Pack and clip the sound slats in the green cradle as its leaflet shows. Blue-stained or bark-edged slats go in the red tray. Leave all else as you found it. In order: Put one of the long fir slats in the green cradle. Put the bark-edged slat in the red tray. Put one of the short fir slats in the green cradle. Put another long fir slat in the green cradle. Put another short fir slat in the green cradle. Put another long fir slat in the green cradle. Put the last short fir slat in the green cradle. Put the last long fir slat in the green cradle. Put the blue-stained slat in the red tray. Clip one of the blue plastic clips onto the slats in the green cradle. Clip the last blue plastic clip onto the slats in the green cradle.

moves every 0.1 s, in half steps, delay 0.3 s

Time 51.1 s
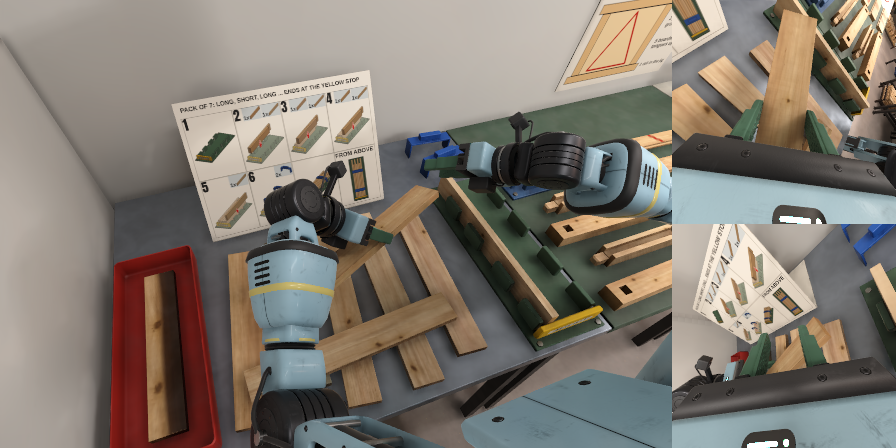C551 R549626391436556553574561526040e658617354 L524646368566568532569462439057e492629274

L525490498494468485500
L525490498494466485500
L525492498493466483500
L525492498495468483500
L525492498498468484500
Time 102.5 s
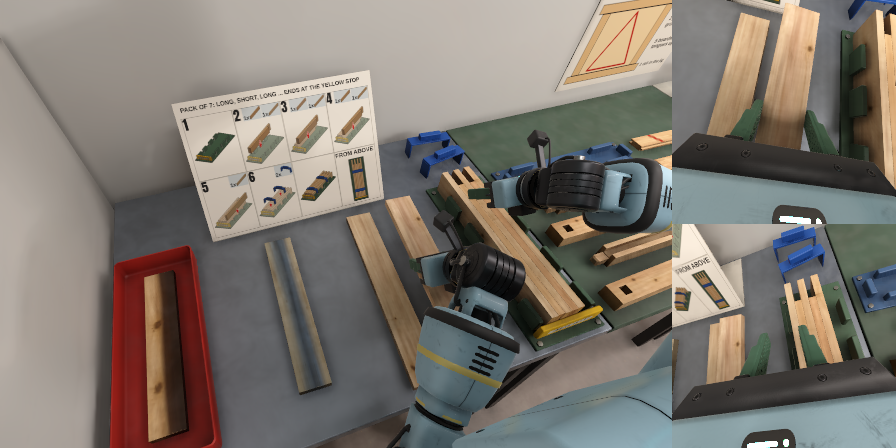C551 R576640390471572563594508533040e666618353 L548657361483576562596499527057e527647261

R446470501490500532500 L496464506511498465500
R446468501490500532500 L497466508511496465500
R446468501490500532500 L496470506511496465500
R448468500490500532500 L496474506511498465500
R452470500491500530500e475516487 L496478506511498465500
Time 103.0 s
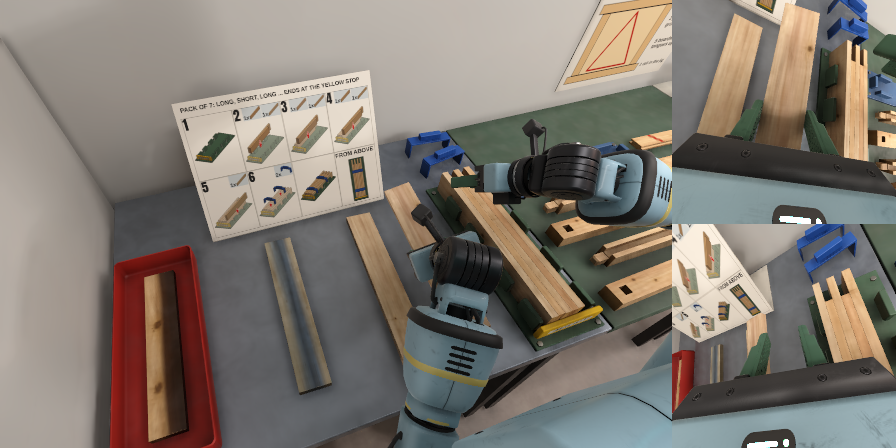C551 R563633391452566557588537530040e661620351 L547647362505572569591468527057e527647259

R459474500492500527500 L496482506511498465500
R475486502 L496486506511496465500
R492494501498500505500 L496488506511496465500
L498492505510498468500
L497496503511498474500
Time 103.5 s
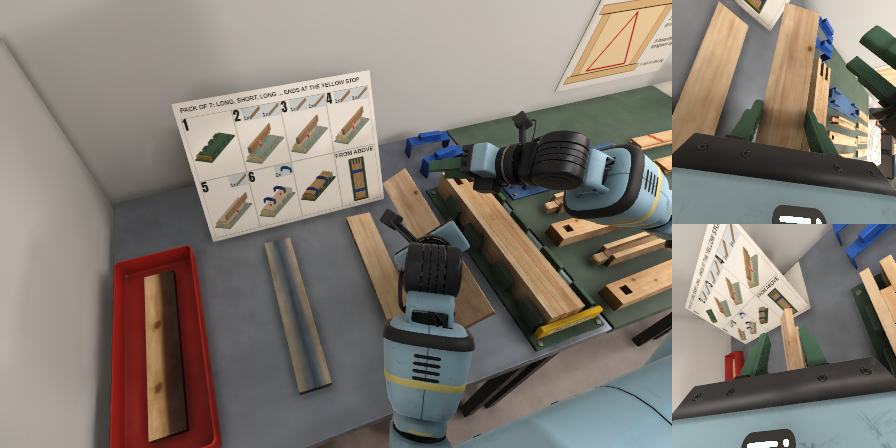C551 R550625391436556552575561526040e655623349 L546642364525560576575438524057e528648254

L496498502506498484500
hold
hold
hold
hold
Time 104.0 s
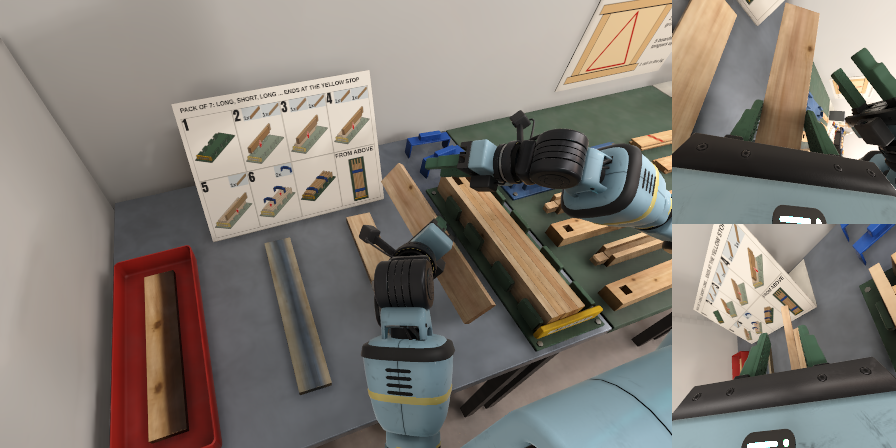C551 R550625391435556552574562526040e655623349 L545640365536547580558421520057e530648251

R486518502502500499496
R471536503502500499492 L500500500
R466544501
R469540498
R474536494
R480528493
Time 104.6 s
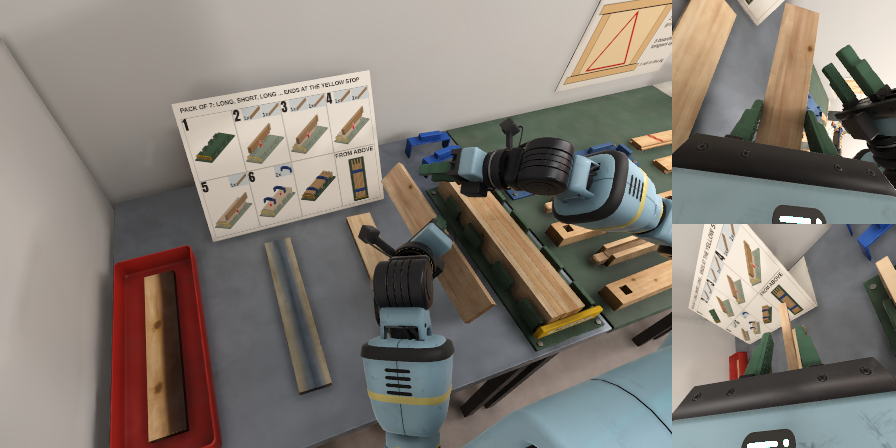C551 R545631392436556552575561526032e652624348 L545640365536547580558421520057e530648251

R488516496
R497506499501502502497
hold
R500500500500500500471
hold
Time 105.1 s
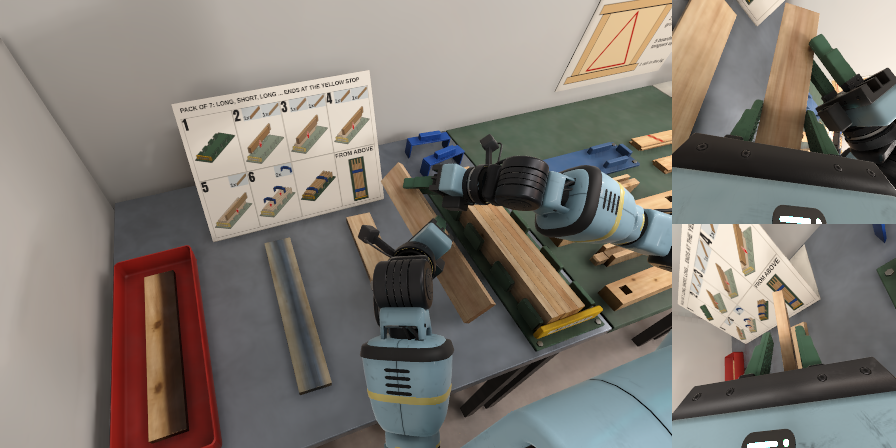C551 R540637391436556553574562526029e648626345 L545640365536547580558421520057e530648251

hold
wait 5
L500500500500500500527
hold
hold
hold
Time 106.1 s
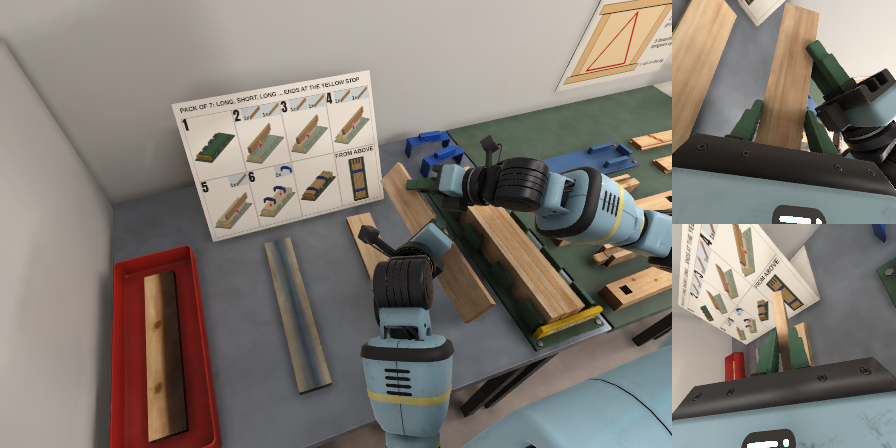C551 R540637391436555553574562526014e648626345 L545640365536547581558421520057e530648250

hold
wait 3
R504500500 L497498499
R523510508499500498500 L481488491498500505500
R547520515500500496500 L465480480498502510500
R574516521503500492500 L468494475494502518500
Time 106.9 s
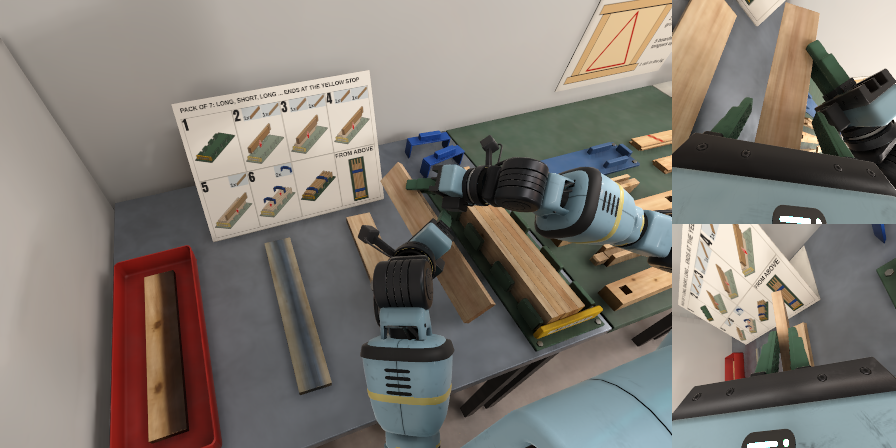C551 R541637391436555553574562526014e649626345 L545640365536547580558421520084e530648250

R593504524504500490500 L478514474492502527500
R600498525503500486500 L489526474490502532500
R600498525503500486500 L489530474488502533500
R600498525505500485500e580478504 L488532472490502532500
R600500527505500485500e580476499 L488530472490502532500
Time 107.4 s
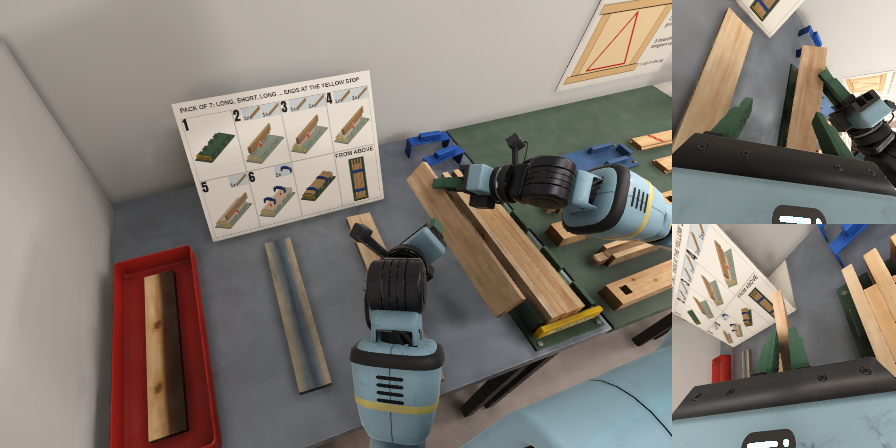C551 R561640396440559555579555528014e666624347 L538641359527558577572435524084e523647248

R599498528505500485500e578470500 L491530473490502532500
R598498526503500486500e577464498 L489528474490502532500
R598500526503500486500e575464492 L489530474488502533500
R593502526504500488500 L489528474488502533497
R579512523501500493500 L488530472490504532500
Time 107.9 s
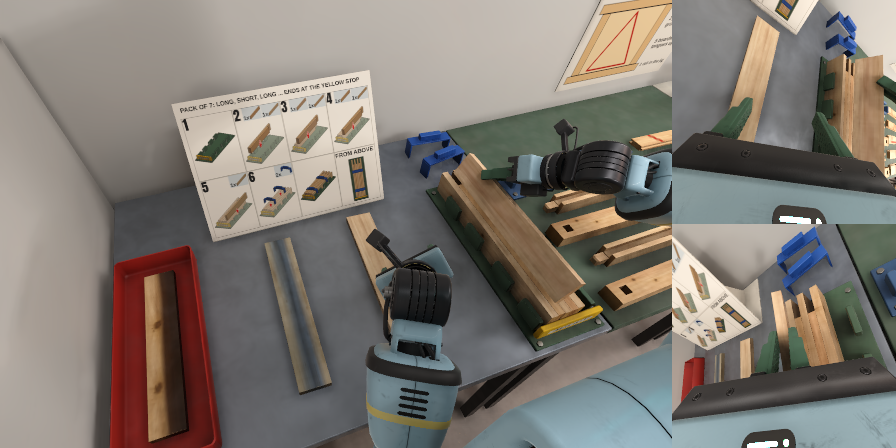C551 R587640403448564557585542530014e688617347 L535649352508570571588462528084e520647244

R562518519 L488528472490504532500
R536514513499500498500 L490526476491502530500
L491520480491500525500
L493512488495500515500
hold
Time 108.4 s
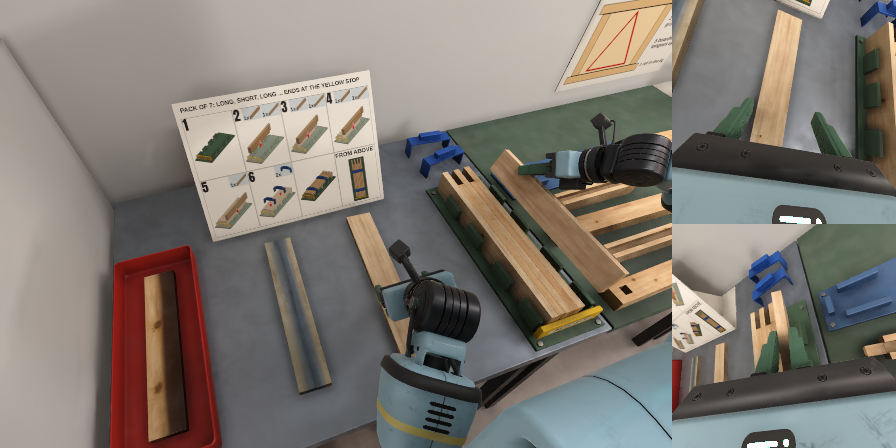C551 R606642408452566558588537531014e702610344 L532656345487576564596493528081e518646241

L500502500
hold
hold
hold
R491522495 L496518510
R484546492 L493538520500498500500
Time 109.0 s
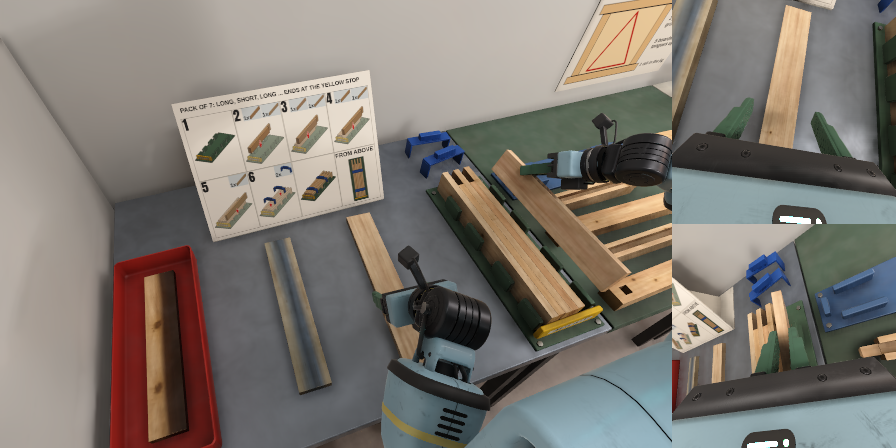C551 R606642408452566558588536531014e702610344 L531658343482576562596500528081e518646241

R478562490 L492546523502498499500
R476558490 L494542518502498499495
R480552489 L496540506
R485542489 L500534500500500500460e496498491
R489526489 L499520498500500500460e493498494
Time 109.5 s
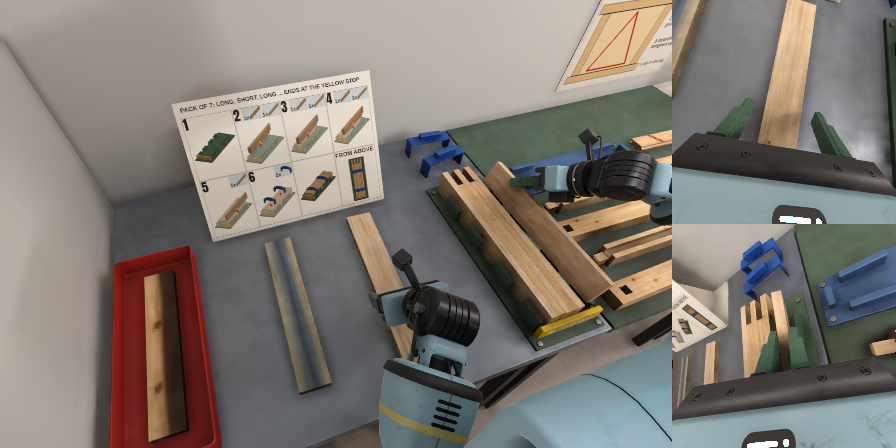C551 R602654407452566558588536531014e697616342 L530666348481576562596500529081e518646241

R494512490498502501500 L500506500500500500460
R497506488 L500504500500500500490
R500502489 L500504500500500500490
R501502491498500501500 L500504500500500500490
R500502496497498499514
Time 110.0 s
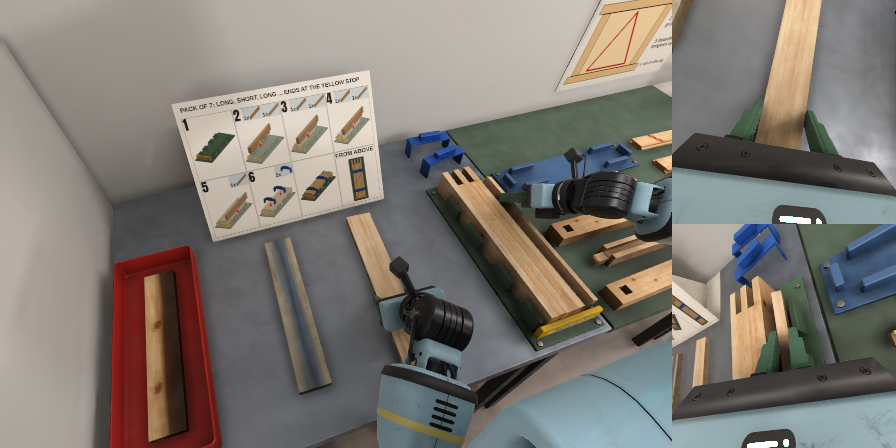C551 R599660404453566559588536531014e695620340 L530671348481576562596500529057e518646240

R499502498497498499509
hold
hold
L499500498
L500482500
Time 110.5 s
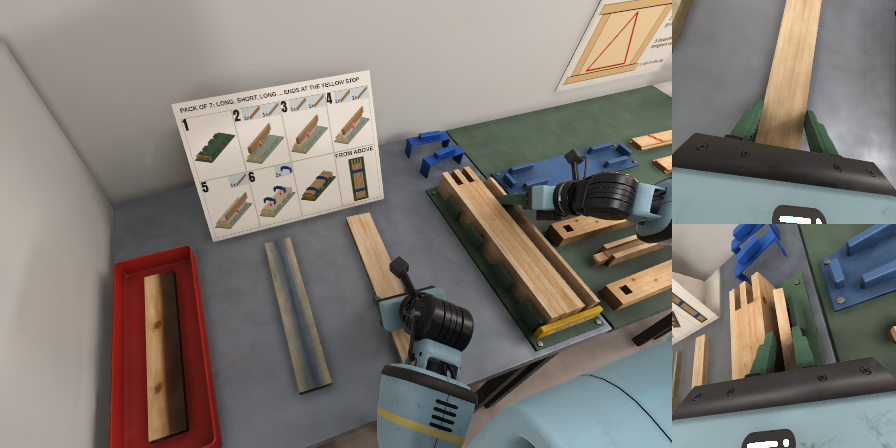C551 R600660404452566558588536531023e695619340 L530671348481576562596500529057e518646240

L500458500
L499442503
R502500499499500503500 L501446502
R502500499496500510500 L500468500
R503498501491500521500 L500488500
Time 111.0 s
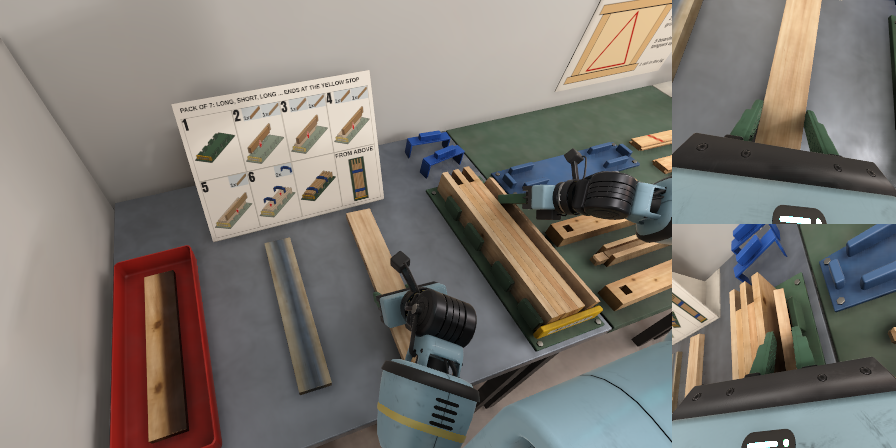C551 R600660404452566557588536531023e695619340 L530664348481576562596500529057e518646242

R503496501490500528500
R503494501490500528500
R497494499492500523500 L500500500
R492494497494500516500
R489492494496500512500
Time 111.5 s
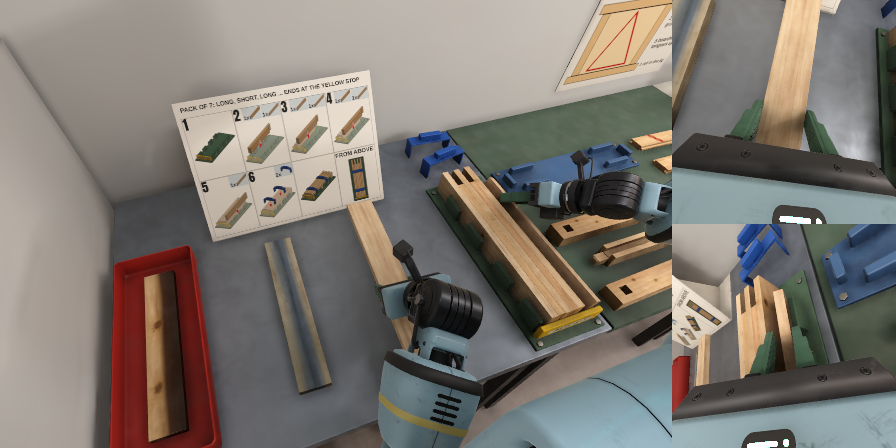C551 R600659404441560553579554528023e700618338 L530659348481576562596500529057e518646244

R488490496498500510500
R492480497499500503500
R497470499501500493503
R489468494506500484500
R474472485508500477503
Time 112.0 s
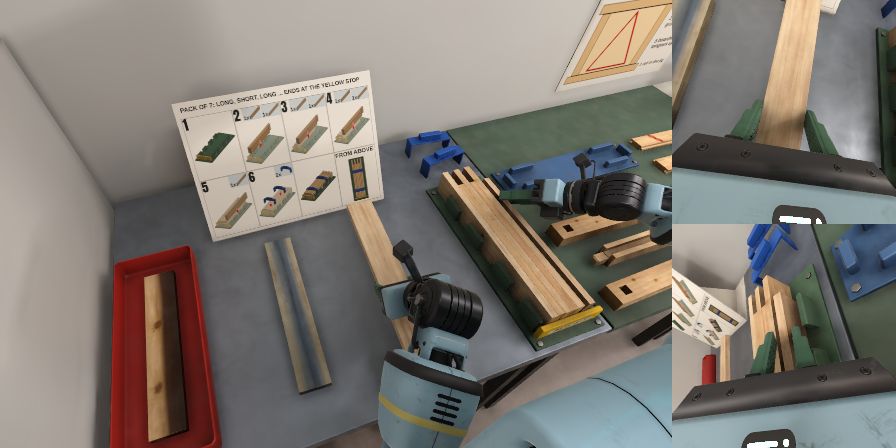C551 R598656403435556551574563526023e700618337 L530660348481576562596500529057e518646244

R462474477510500472500e454516519
R458474477511500469504e443516524
R456476473510500468500e434512528
R454474474510500468504
R454474474510500468500
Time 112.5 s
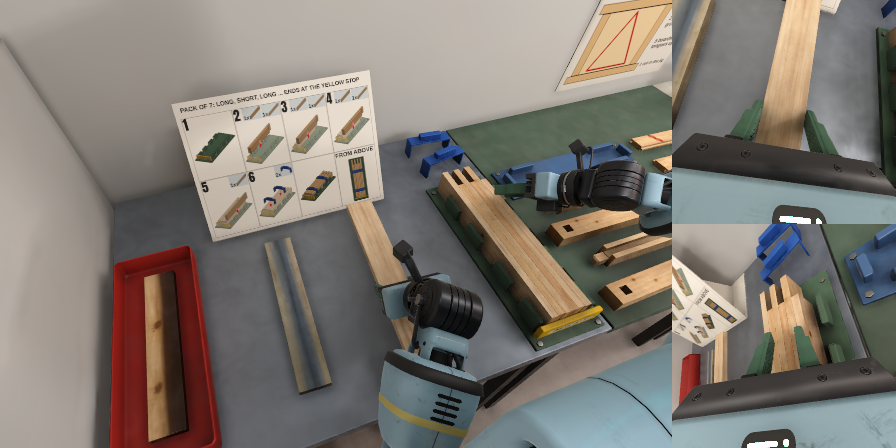C551 R591649399448565556585543530033e692619342 L530660348481576562596500529057e518646244

R456476473511500469503
R459478476510500472500
R465480480507500475500
R480488489505500485500
hold
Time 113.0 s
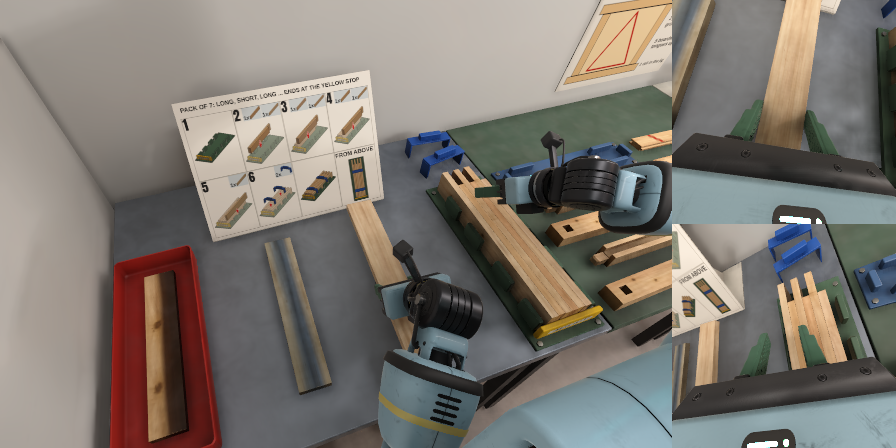C551 R579642392467571562593514533040e672620350 L530660348481576562596500529057e518646244

hold
hold
R482490499496500510500 L506484508504500490500
R463480500491500521500 L513468516508498477500
R452472500490500528500 L518458523511498469500
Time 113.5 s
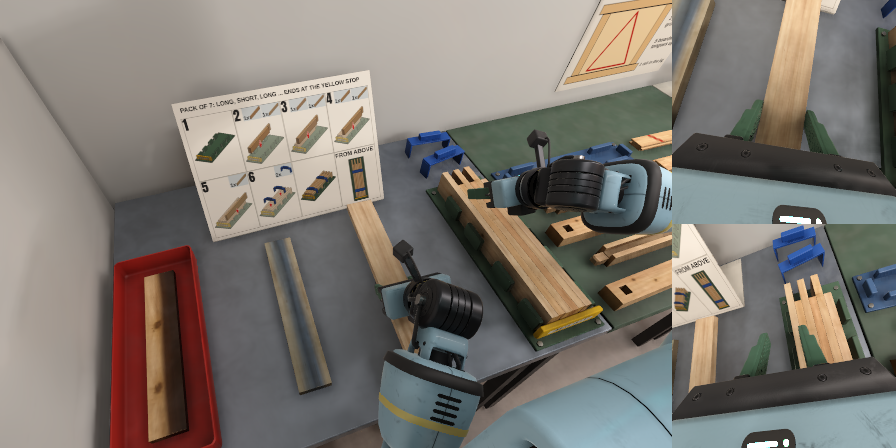C551 R576641390472572564594508533040e666619352 L530660348481576562596500529057e518646244

R449470502490500532500 L522456526512498467500
R446468501491500534500 L522458527511498465500
R446468501490500532500 L522462527511498465500
R446468501490500532500 L520468526513498464500
R448468500490500532500 L520472526513498464500
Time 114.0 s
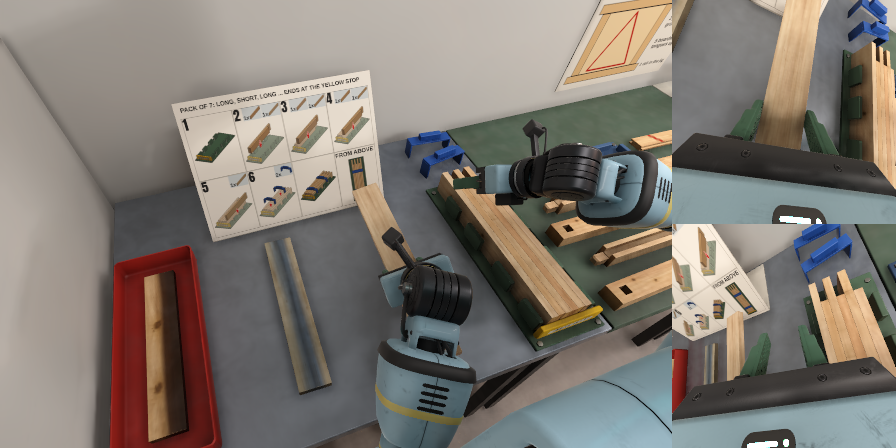C551 R564634391454568558589534531040e662621351 L535650353501573569591471529057e520647248

R452470500491500530500 L522476526511498465500
R460474502492500527500 L522478526512498467500
R476484499 L522484526513496464500
R494496500498500505500 L519488525513496464500
R500498500 L518492523511498469500
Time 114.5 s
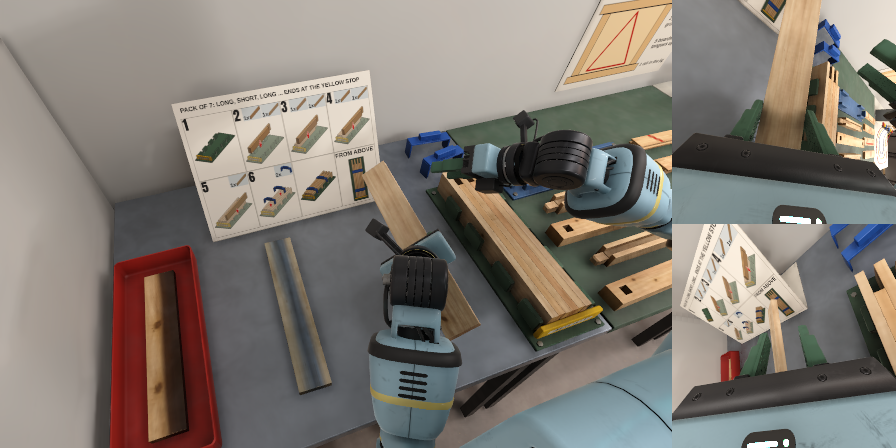C551 R551625391436557552576560527040e656623349 L541643361522561576576441525057e525648251

R500500500 L517496519509498475500
L509498511506498484500
hold
hold
R486520502502500499496
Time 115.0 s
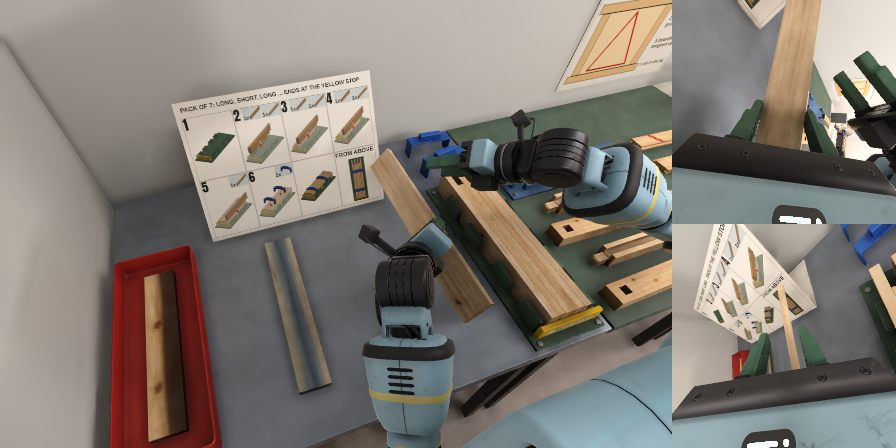C551 R550625391435556551574562526040e655623349 L545641366535547581558421521057e530648251

R470538506502500499492
R466546506502500499500e473516481
R467542503503500501500
R472538496
R480530493
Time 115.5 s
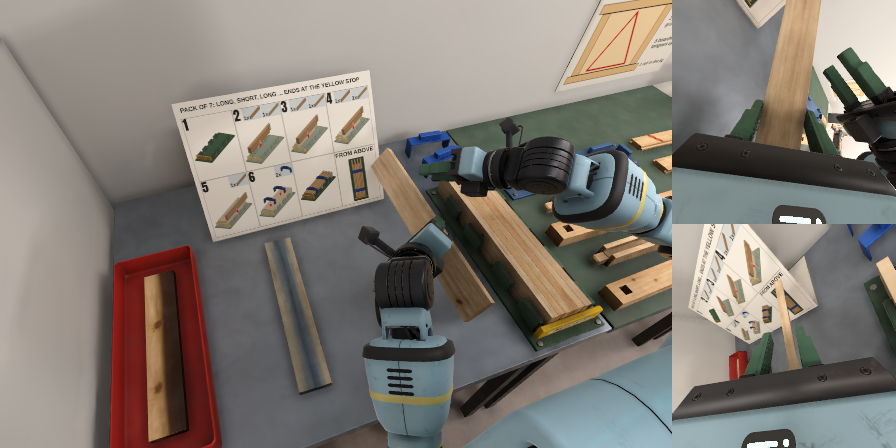C551 R545631392435556552574561527032e652624347 L545641366535547581558421521057e530648250

R490516496
R495506498500500500497
R500500500
R500498500500500500471
hold
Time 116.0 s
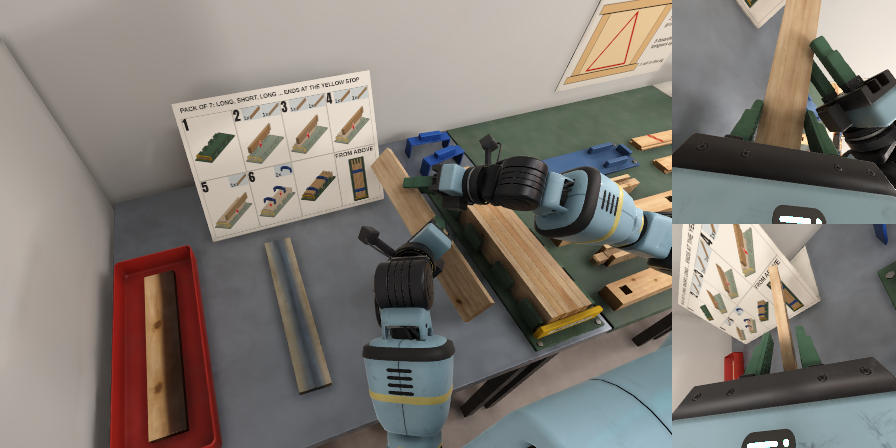C551 R540638391435555552574561527029e648627344 L545641366535547581558421521057e530648250

hold
R500500500
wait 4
L500500500500500500527
hold
hold
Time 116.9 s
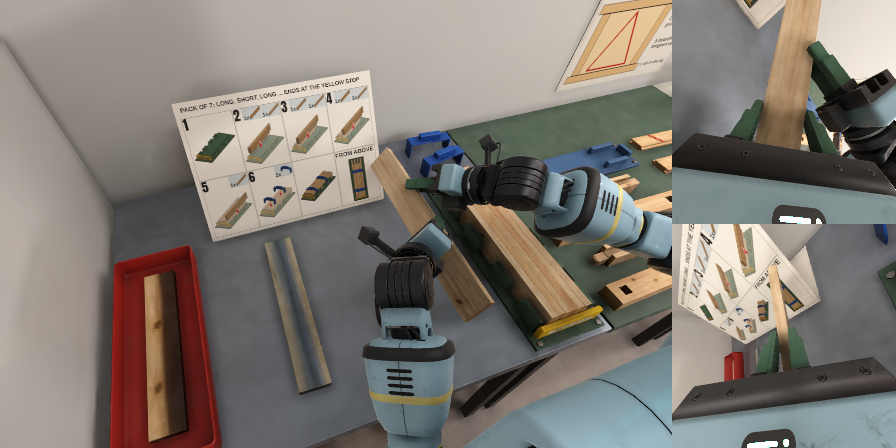C551 R540638391435555552574561527014e648626344 L545641366534547581558421521057e530648250

hold
hold
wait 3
R504500500 L497498499
R522510506501500497500 L476486490499502503500
R545520514501500493500 L451476481499502507500
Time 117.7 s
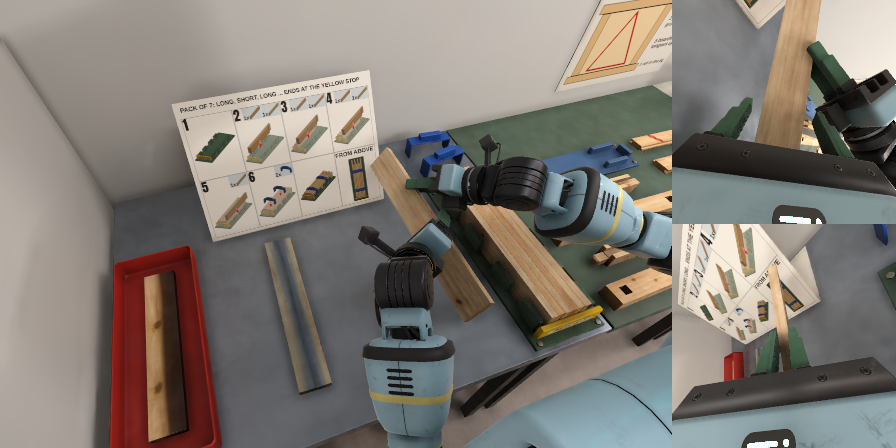C551 R540638391435555553574561527014e648627344 L545641366534547581558421521084e530648250

R566516518506500482500 L435490473494504518500
R579504519508500473500 L430514467490506528500
R587498520510500468500 L427524466490506532500
R587498520510500468500 L430530467490506532500
R587496520510502468500 L430530467488506533500
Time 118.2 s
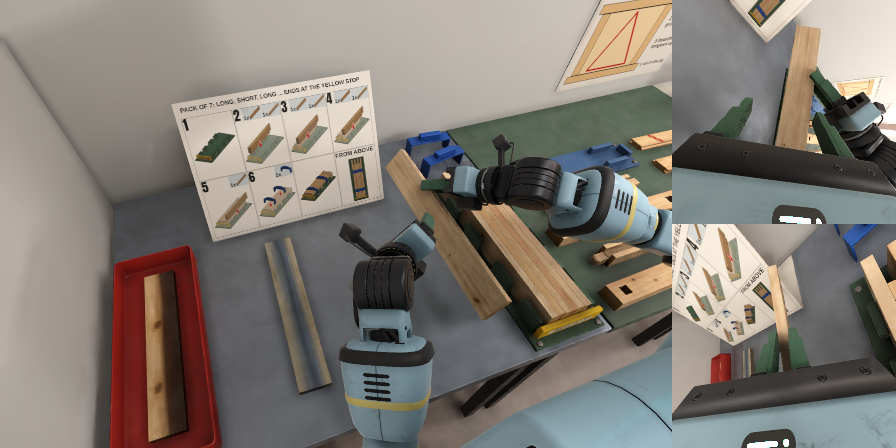C551 R553640395442560555581551530014e658625347 L532640361531554579568430522084e519646248

R587496520510502468500 L428530467488506533500
R587494520510500468500e544478512 L428528467490508532500
R587496520510500468500 L430530467490508532500
R589498521509502470500 L430528467488506533500
R587502522508502473500 L428526467489506535497
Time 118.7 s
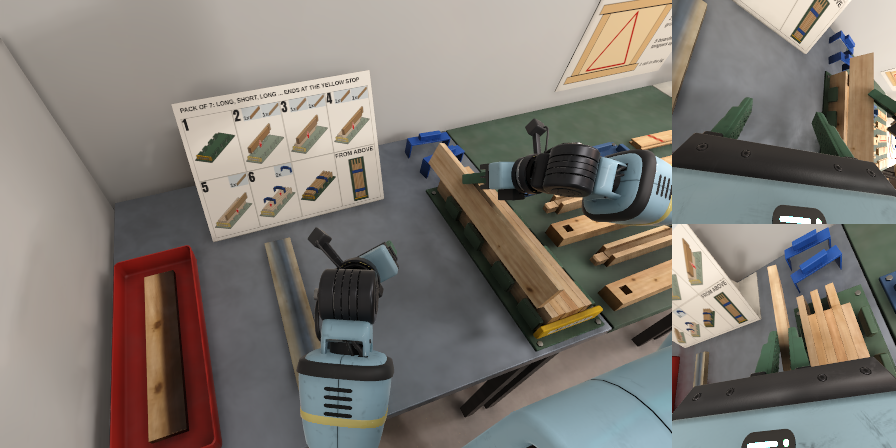C551 R577639400461569562592521534014e671618351 L513647352516568571587456523084e504641241

R577510522505500481500 L428526467491506534500
R561516520 L428528467490506532500
R535512511 L432524468489506531500
L443520472491504525500
R500500500 L465512484495502515500
